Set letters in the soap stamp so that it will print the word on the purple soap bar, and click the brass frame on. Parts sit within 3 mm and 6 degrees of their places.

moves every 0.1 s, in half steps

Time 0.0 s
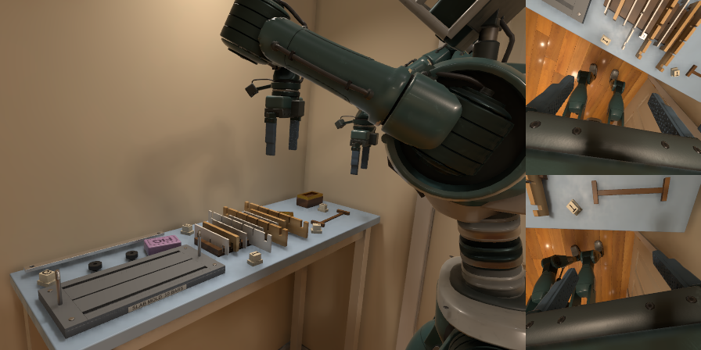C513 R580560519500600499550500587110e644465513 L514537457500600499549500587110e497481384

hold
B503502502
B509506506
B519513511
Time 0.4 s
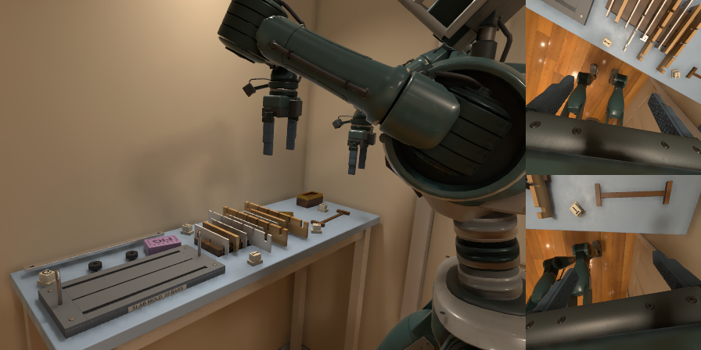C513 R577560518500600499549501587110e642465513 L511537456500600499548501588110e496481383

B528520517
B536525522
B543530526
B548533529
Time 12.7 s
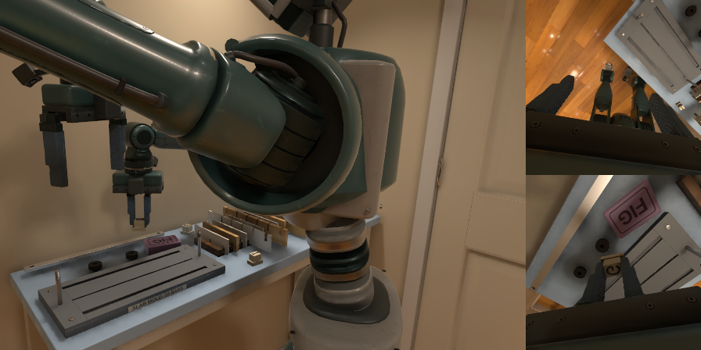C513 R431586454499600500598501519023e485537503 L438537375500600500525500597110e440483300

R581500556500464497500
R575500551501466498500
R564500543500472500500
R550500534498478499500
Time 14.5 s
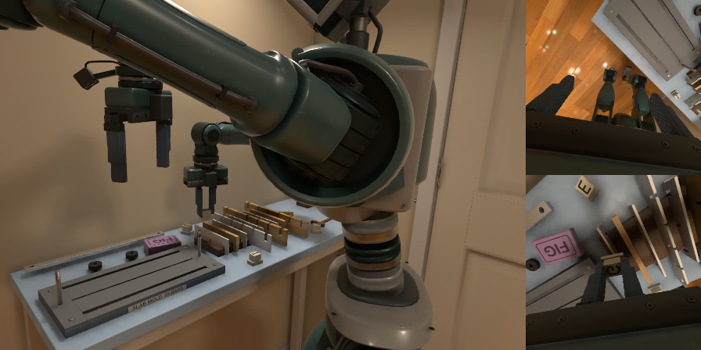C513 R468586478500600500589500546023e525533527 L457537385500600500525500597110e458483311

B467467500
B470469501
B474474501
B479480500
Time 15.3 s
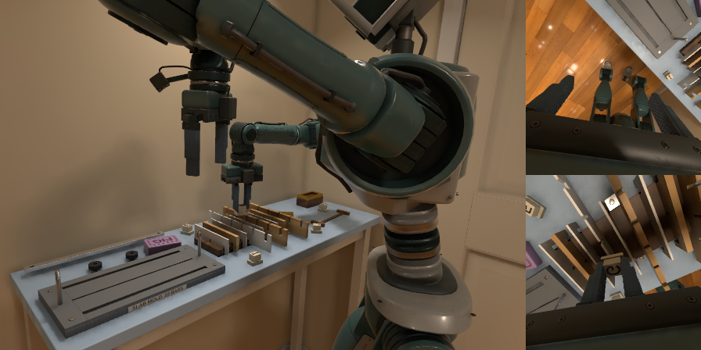C513 R489586490500600500589500546023e546533539 L478537397500600500525500597110e479483322

hold
hold
hold
hold
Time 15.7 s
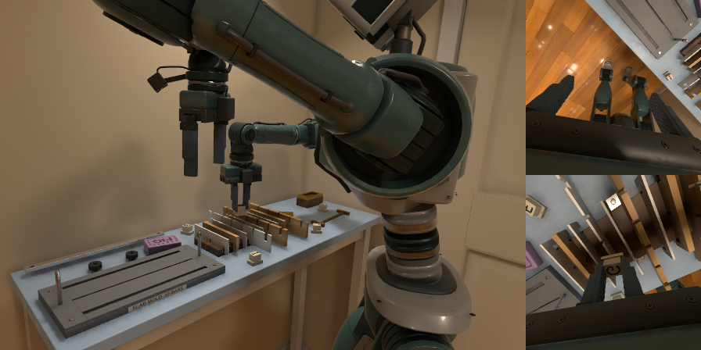C513 R488586489500600500589500546023e545533538 L478537397500600500525500597110e479483322

R505500507500492500500
R513500519503482500500
R523500534503472500500
R531500546504466498500
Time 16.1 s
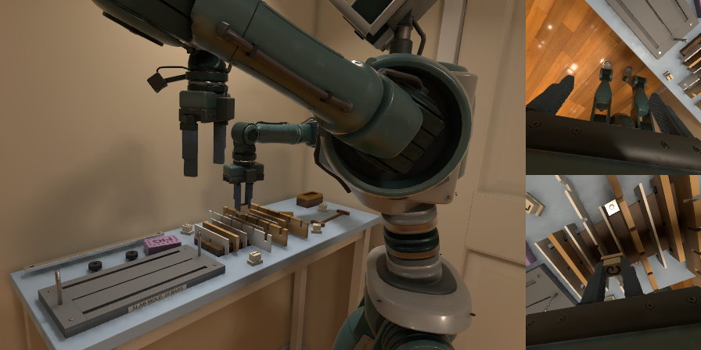C513 R491586493500600502583499556023e549532540 L477537397500600500525500597110e479483322

R539500558504462498500
R544502568504462498500
R548502572504462498500
R548500572504462498500
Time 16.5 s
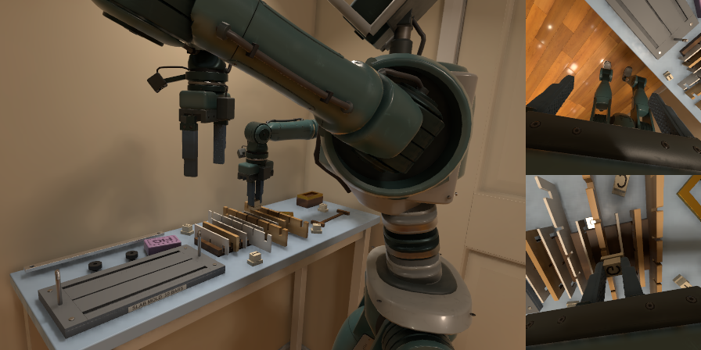C513 R500586507500600505564497577023e564526544 L478537397500600500525500597110e479483322

R548500572503460497500
R549500575504460495500
R547500574505462497500
R547500574505462497500
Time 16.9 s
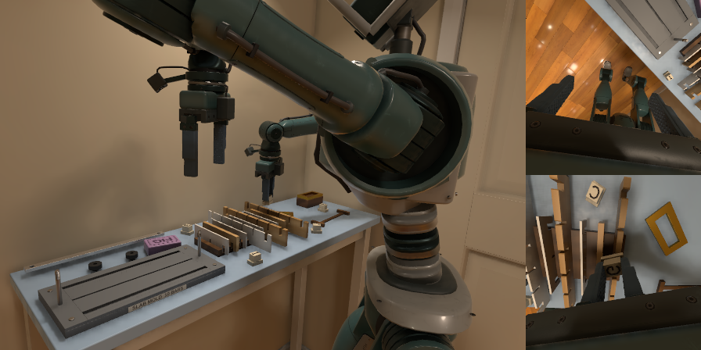C513 R510586523500600507540493592023e580518545 L478537397500600500525500597110e479483322

R550502573504460495500
R548500572504460495500
R548500572504462495500
R548500572504462495500
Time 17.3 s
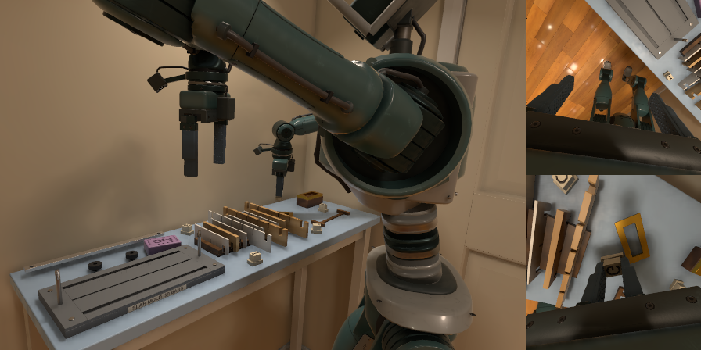C513 R520586538500599510512490599023e592510543 L478537397500600500524500597110e479483322

R550500573504460495500
R548500572504460495500e544476483
R547502574504460495500
R546500572504462495500
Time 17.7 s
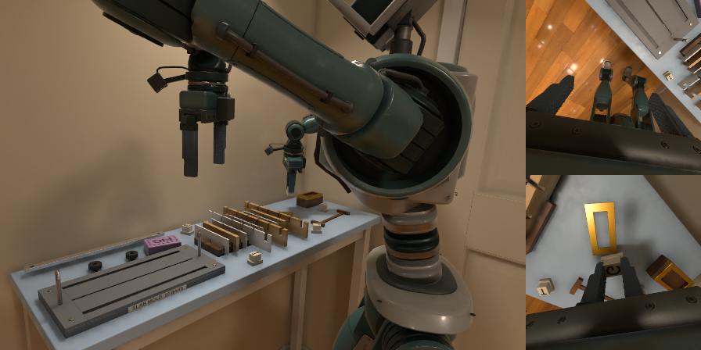C513 R531586554500599513483487598023e601505539 L478537397500600500525500597110e479483322

R548500572505460494500
R547500571505460494500
R548500572505460494500
R547502571505462494500
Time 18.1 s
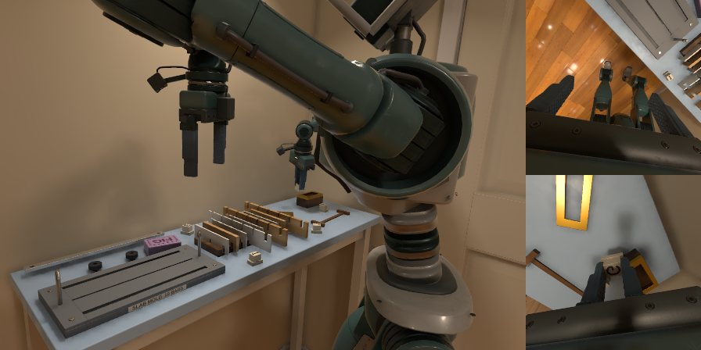C513 R541586569500599516455485588023e605501536 L477537397500600500525500597110e479483322

R542502564505462494500
R536504556504462493500
R527512539504466493500
R517520529504470495500
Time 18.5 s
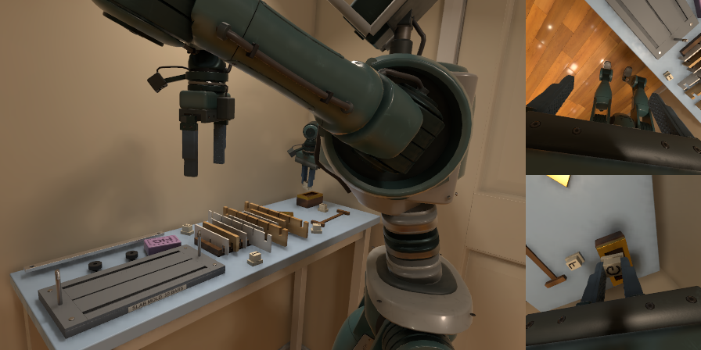C513 R549588581500598519433486573023e606499536 L478537397500600500525500597110e479483322

R508520515503482497500
R503514505
R500508500
R500502500500500500500
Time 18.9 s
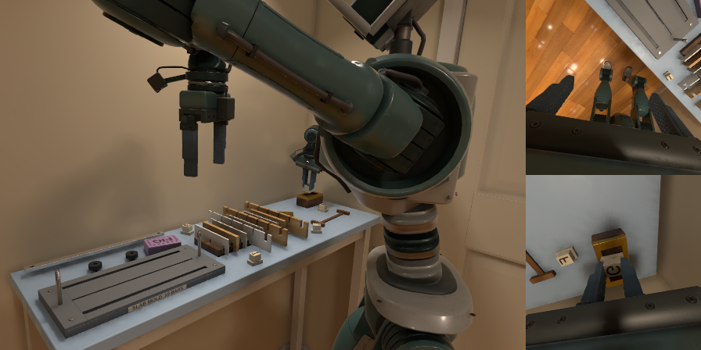C513 R550591583499598520427486567023e605500536 L477537397500600500525500597110e479483322

hold
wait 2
R499500502
R499502502500502500500
R496504502
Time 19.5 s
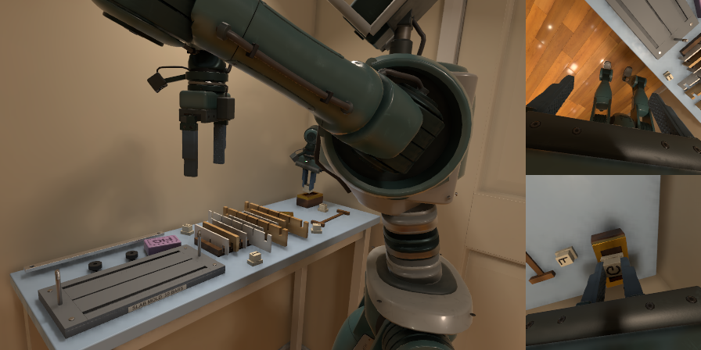C513 R550591583499598520427486567023e605500537 L478537397500600500525500597110e479483322

R496508502498502499500
R496510502498502499500
R499512502
R500512500
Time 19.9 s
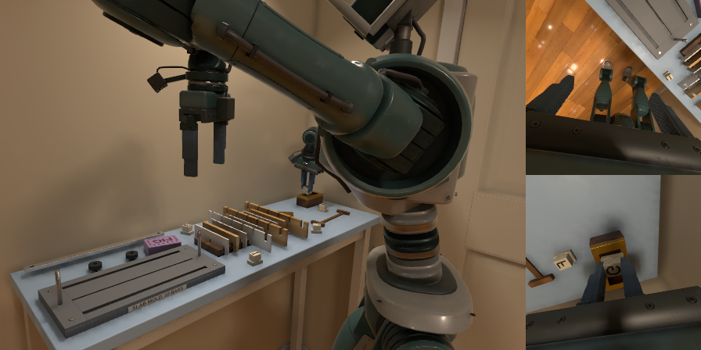C513 R549593583500598519428487568023e604502537 L477537397500600500525500597110e479483322

R501510498
R500506497
R501504496
R500506497496500502500
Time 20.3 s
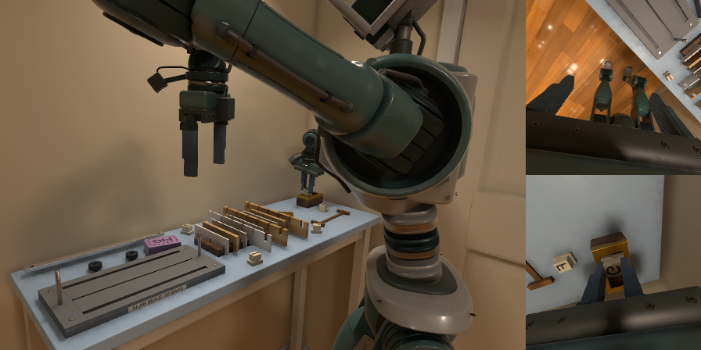C513 R549595583500598519428487568023e603502538 L477537397500600500525500597110e479483322

R500506500492500501500
R500510500484500500500
R499512502479500500500
R499510502477500499500
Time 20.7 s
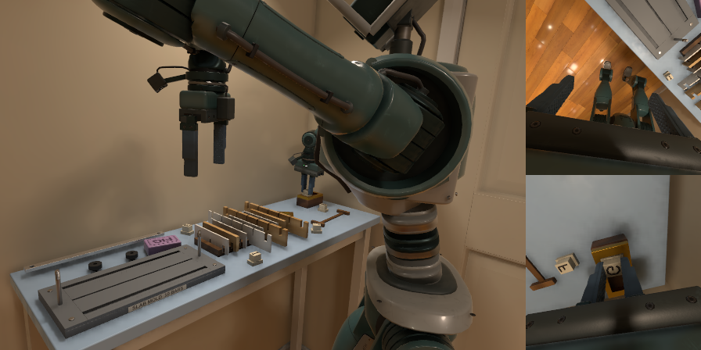C513 R549597583500600509428494570023e601504539 L478537397500600500525500597110e479483322

R497508500482500500500
R497504500489500501500
hold
R498502499
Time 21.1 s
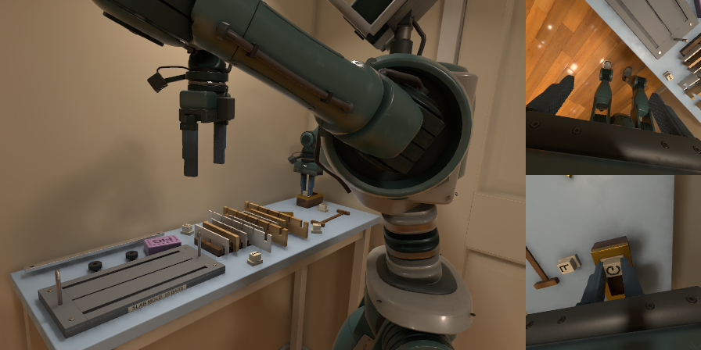C513 R549598583501600499428501570023e599506540 L478537397500600500525500597110e479483322

hold
R498502499500500500515
hold
hold
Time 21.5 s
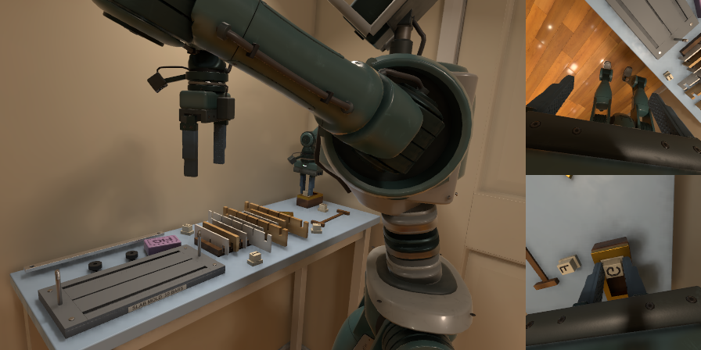C513 R549598583501600499428501570032e598506540 L478537397500600500524500597110e479483322

hold
R502498501
R502488501
R501474498
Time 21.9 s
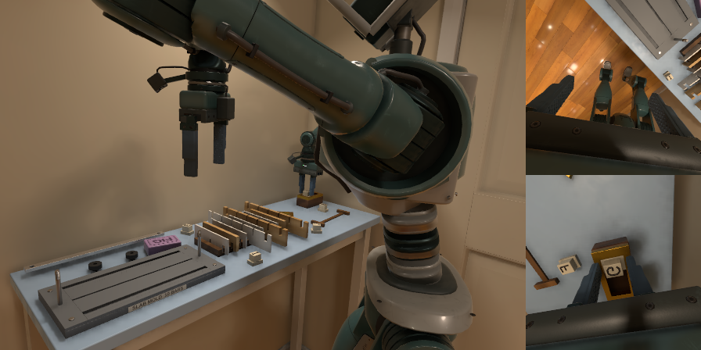C513 R549597583501600499428501570038e599506540 L477537397500600500524500597110e479483322

R507460492
R516456485499498502500
R532470470497496503500e541474478
R544488456496492505500e549474471
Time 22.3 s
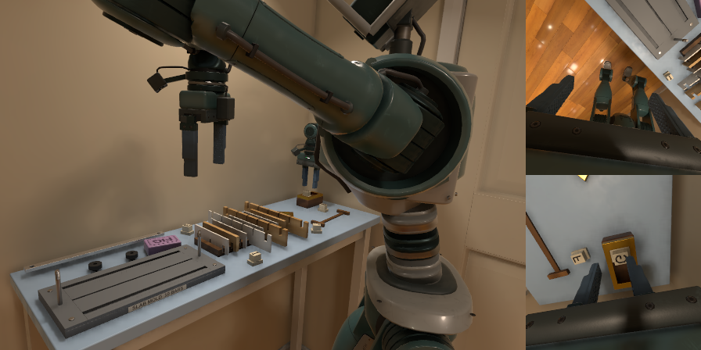C513 R552589580500600499427501569038e605502537 L477537397500600500525500597110e479483322

R549502450496490505500
R548510452495490506500
R539518462496492505500
R525524474497494503500
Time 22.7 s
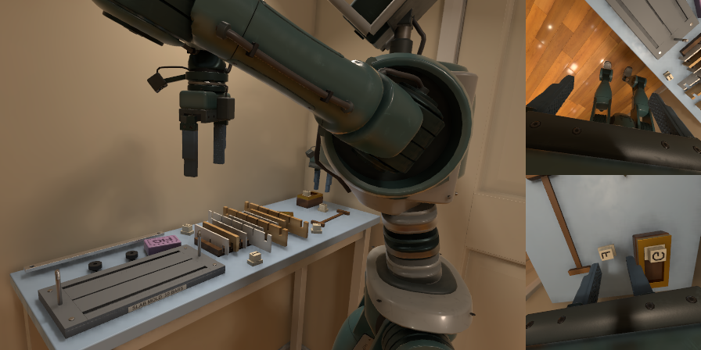C513 R562591570496600496423500564038e614497531 L478537397500600500525500597110e479483322

R513524485
R505518494
hold
hold
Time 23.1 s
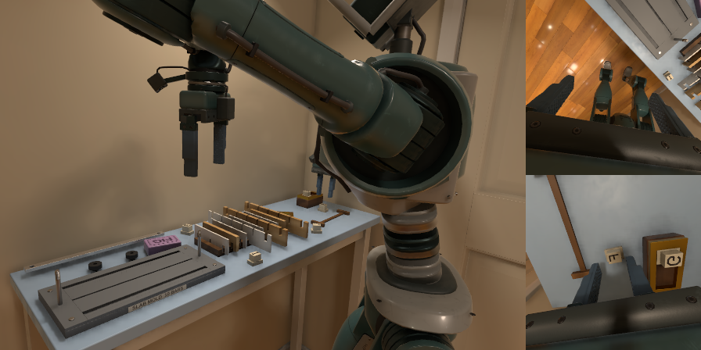C513 R564594568496600495422500563038e614497531 L478537397500600500525500597110e479483322

hold
hold
hold
R500500503
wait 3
R500508500499502502500
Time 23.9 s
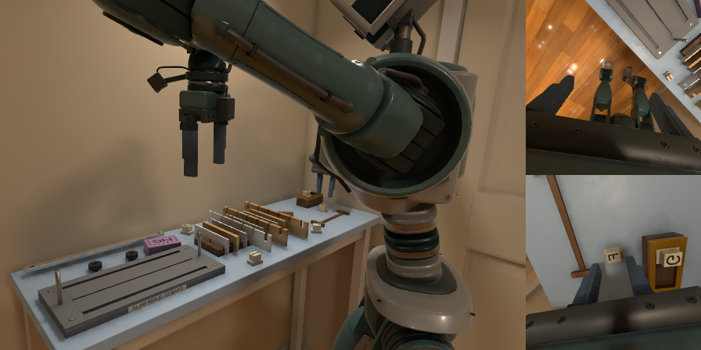C513 R564594568496600495422500563038e614497531 L478537397500600500525500597110e479483322

R498516499499504502500
R497528500
R497536500498502499500
R500540500
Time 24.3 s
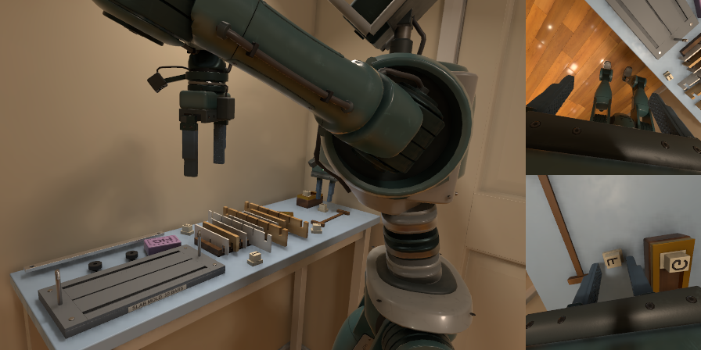C513 R564600568495600494423500564038e611499533 L478537397500600500525500597110e479483322

R500536500
R500528500
R500518500
hold
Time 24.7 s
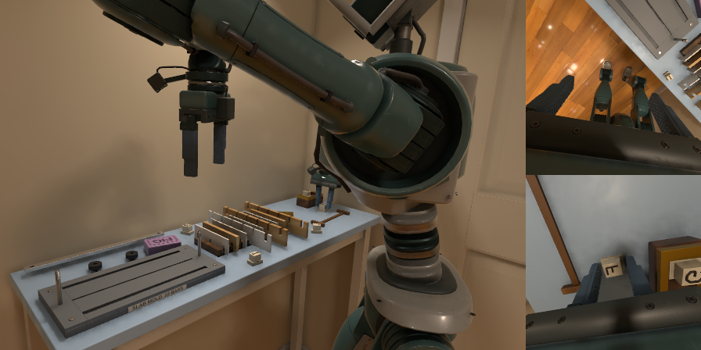C513 R564606568495600494423500564038e609501535 L477537397500600500525500597110e479483322

R500502500
R500500500502500501462
hold
R500500500500500500500
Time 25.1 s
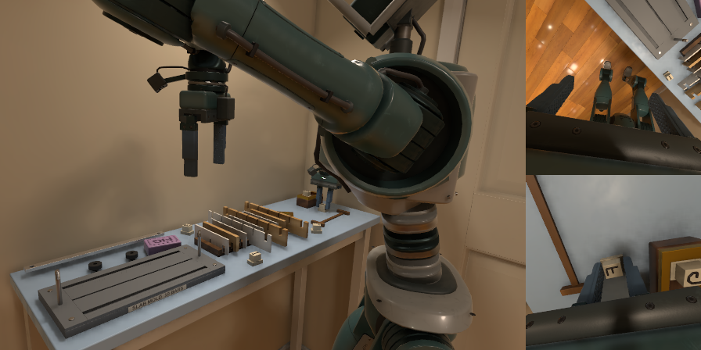C513 R564606568495600494423500564025e609501535 L477537397500600500525500597110e479483322

hold
hold
hold
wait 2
R500488500
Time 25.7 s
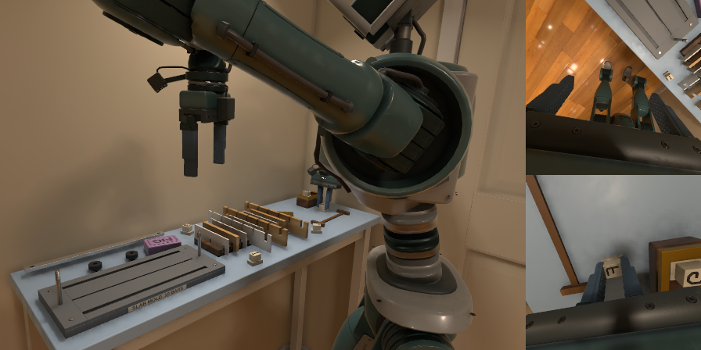C513 R564606568495600494423500564023e609501535 L478537397500600500525500597110e479483322

R500472500
R502446501
R502428501500502500500
R500426506500508500500
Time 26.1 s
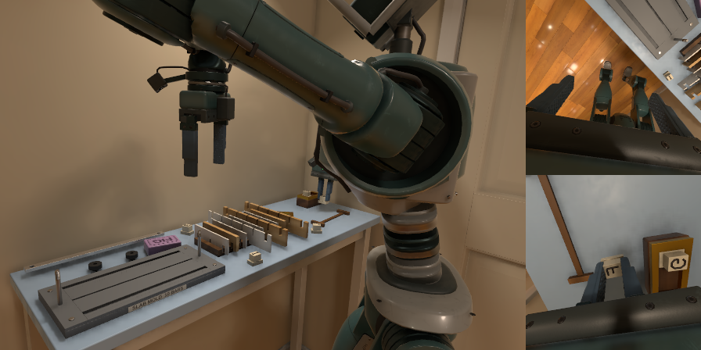C513 R564596569495600495424500565023e613497532 L477537397500600500525500597110e479483322

R498440511498514499500
R495460517498526499500
R495478517498534499500
R497488516497538500500
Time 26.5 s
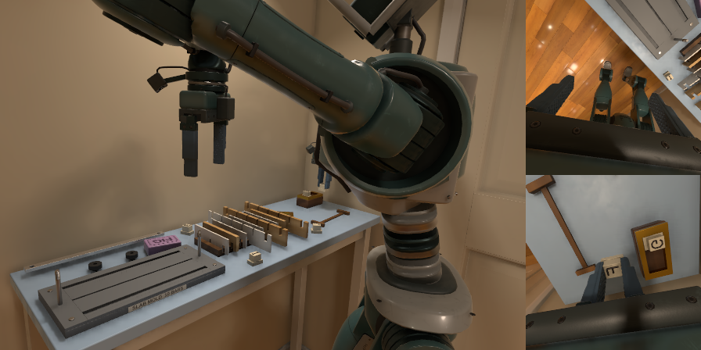C513 R563587572495600495436501577023e614495530 L477537397500600500525500597110e479483322

R497492513499540502500e500502500
R497494513500540500500e500502500
R497494513498540499500e497504503
R498496514498538499500
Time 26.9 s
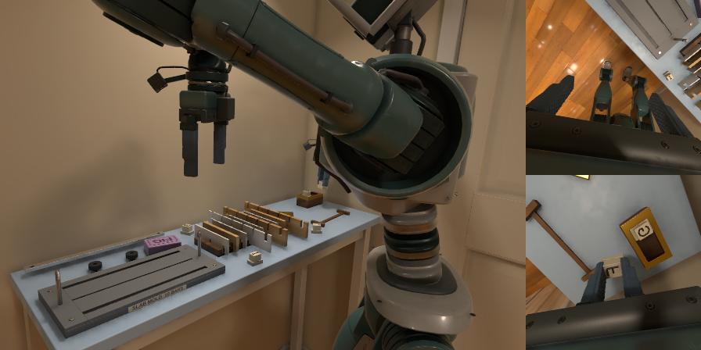C513 R562585575494600496461502592023e614496530 L478537397500600500525500597110e479483322

R497498516498538499500
R497498516498538499500
R497498516499540502500
R497498516499540502500
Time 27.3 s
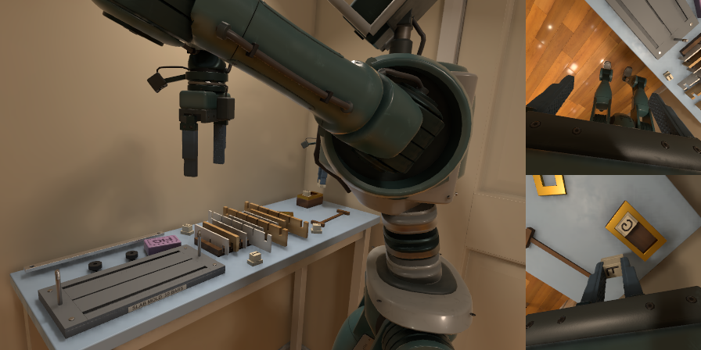C513 R562585578493600497489502599023e612496531 L477537397500600500525500597110e479483322

R497500516497538500500
R497500516498538499500
R495500514498538499500
R495500514499538502500
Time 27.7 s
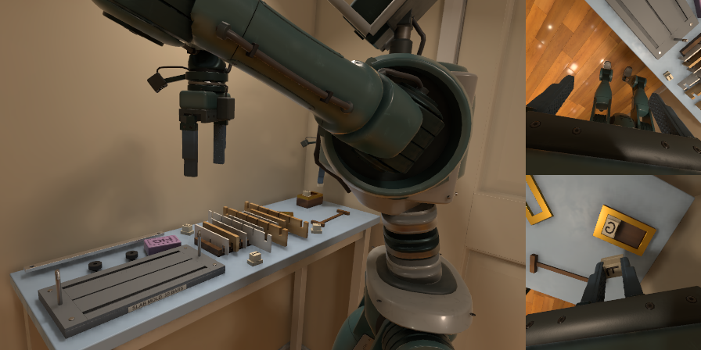C513 R561585581492600498518504598023e611496533 L477537397500600500525500597110e479483322

R497500513499538502500
R498500514497538500500
R498500514497538500500
R497500513497540500500
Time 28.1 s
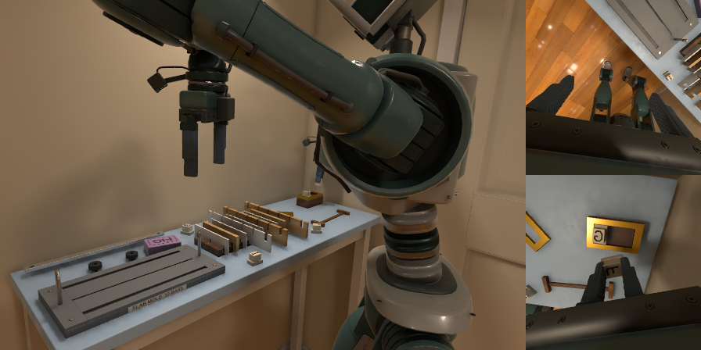C513 R560585584491600498545505589023e609496534 L478537397500600500525500597110e479483322

R497500513499540502500
R498500511499538502500
R498500511497538500500
R498500511496538502500
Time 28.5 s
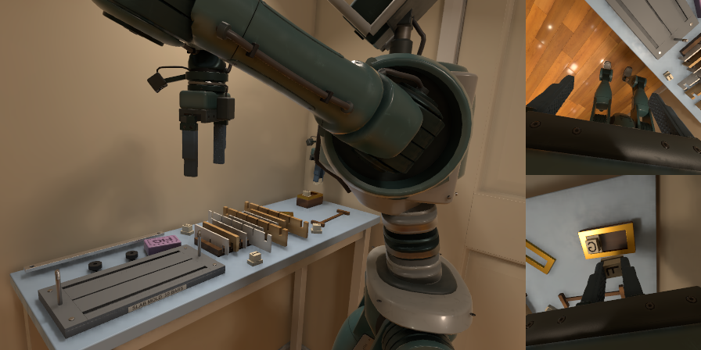C513 R560585587490600500568507573023e608496534 L478537397500600500525500597110e479483322

R496500510496538502500
R498500509497538500500
R498500509497540500500
R499502510497540503500
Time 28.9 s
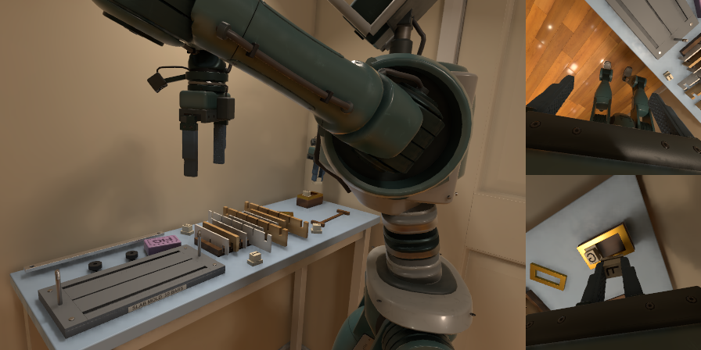C513 R559585589490599500586509550023e606497535 L477537397500600500525500597110e479483322

R498502509497538503500
R498502509496538502500
R498502509497538500500
R499502507497538500500
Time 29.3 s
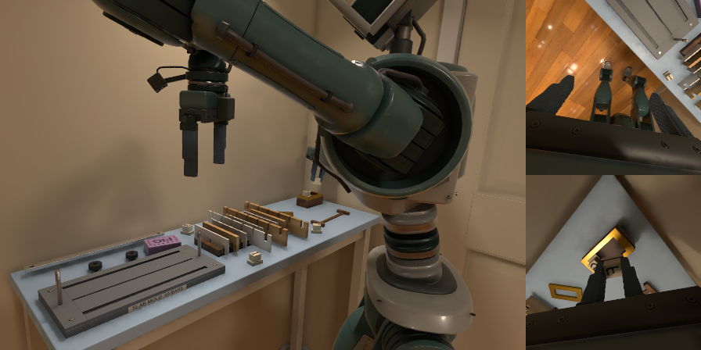C513 R559585591488599501597511523023e605497536 L477537397500600500525500597110e479483322

R498502506497538503500
R499504504497538503500
R499504504496538502500
R499504504496538502500
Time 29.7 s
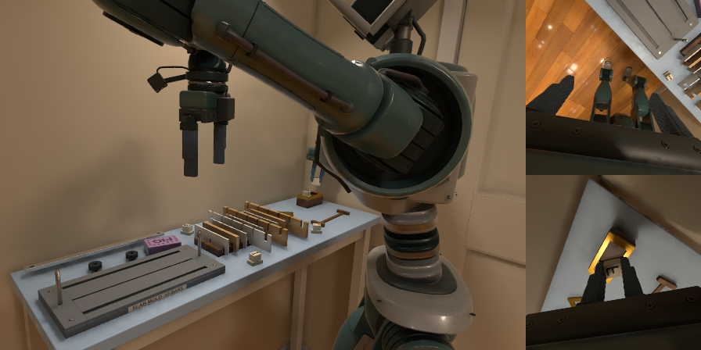C513 R558586592487599503599513495023e604497536 L478537397500600500525500597110e479483322

R499504504496538502500
R500504503496540502500
R499504502495540503500
R499504502496538505500
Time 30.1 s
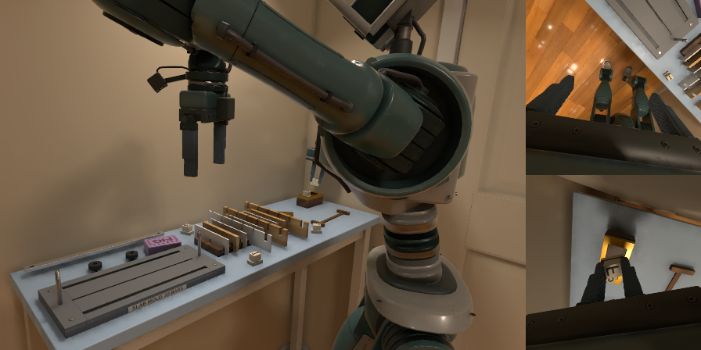C513 R558587592487599503593514466023e604496536 L478537397500600500525500597110e479483322

R500504500497538503500
R500502500496538502500
R500500500495538503500
R500502500495534503500
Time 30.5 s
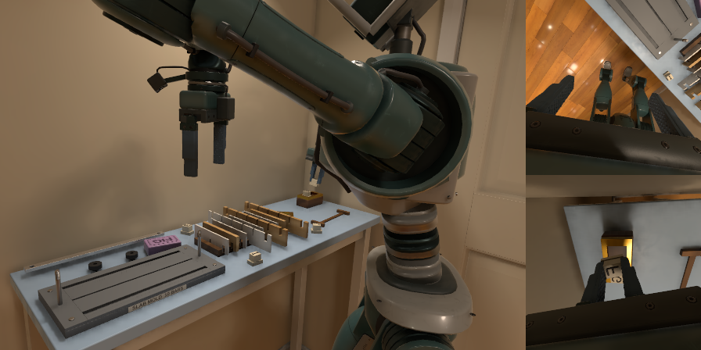C513 R558588592486599504580514441023e603495536 L477537397500600500525500597110e479483322

R500502500496528502500
R500500500499516502500
R500500500500506500500
hold
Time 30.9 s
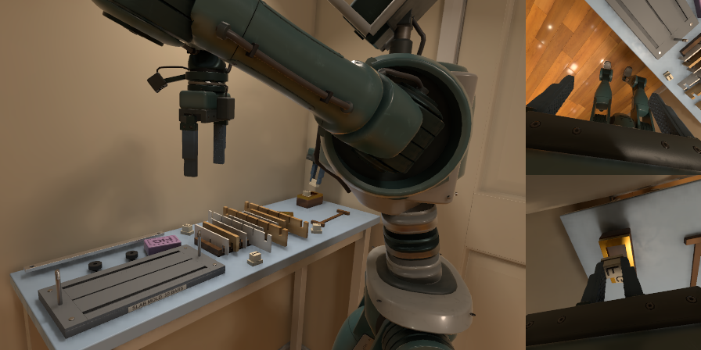C513 R558588592485599505571514431023e603495536 L477537397500600500525500597110e479483322

hold
hold
R499506502
R499512502500500497500
R499520502
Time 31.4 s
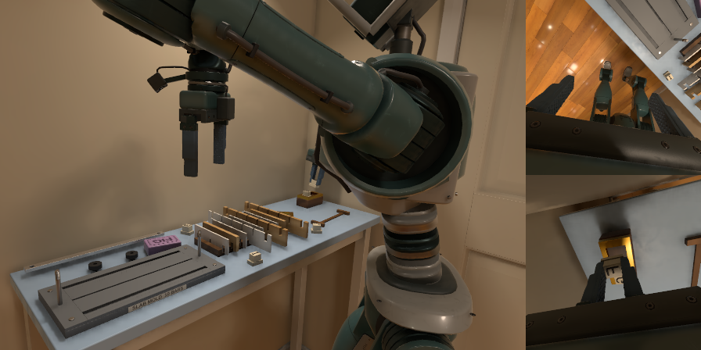C513 R558589593486599505571513431023e602496537 L478537397500600500525500597110e479483322

R500524500
R500522500
R500518500
R500514500
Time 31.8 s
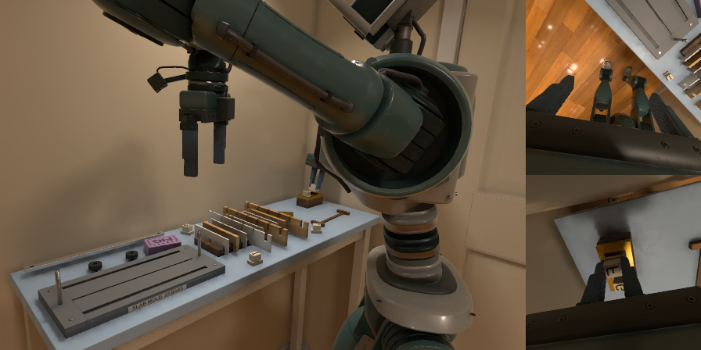C513 R558594593487599504571513431023e601498538 L478537397500600500525500597110e479483322

R500510500
R503506500
R506504500
R506504500501500496500
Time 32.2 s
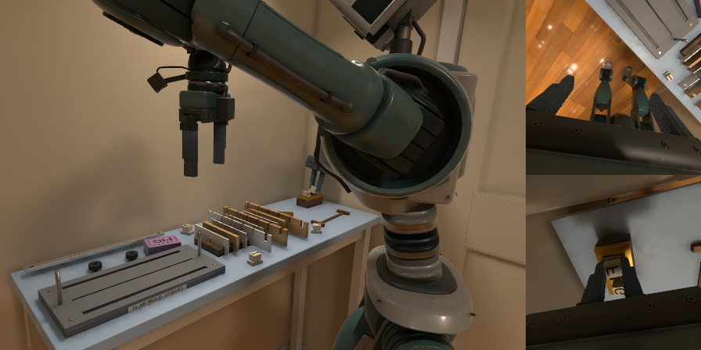C513 R559595593487599504571513431023e601498538 L478537397500600500525500597110e479483322

R502506501501502490500
R500510500500500484500
R499512502500500479500
R499512502500500479500
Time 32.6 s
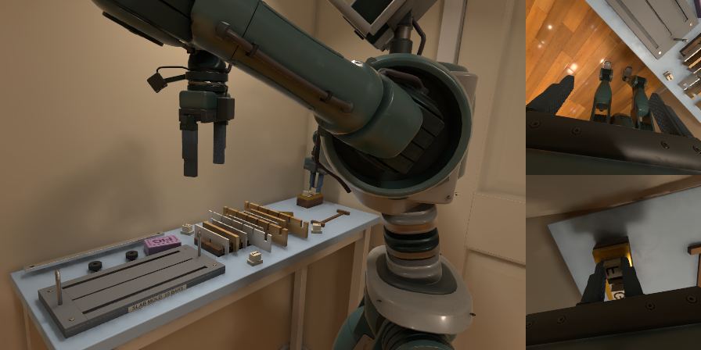C513 R559597593497600505572505431023e598500540 L477537397500600500524500597110e479483322

R499510502500500482500
hold
R500502500500500497500
hold
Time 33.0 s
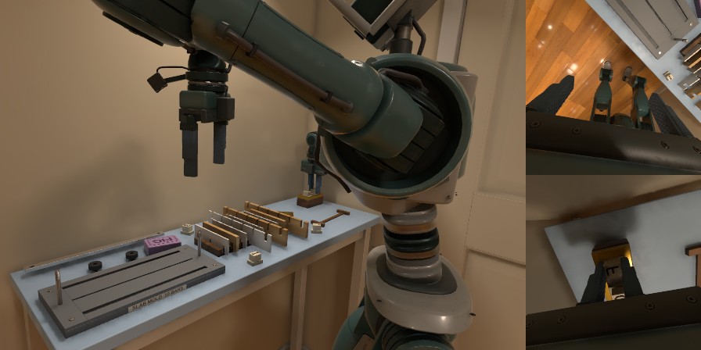C513 R558598593506600505572499431023e595502541 L478537397500600500525500597110e479483322

hold
R500502500500500500515
hold
hold
hold
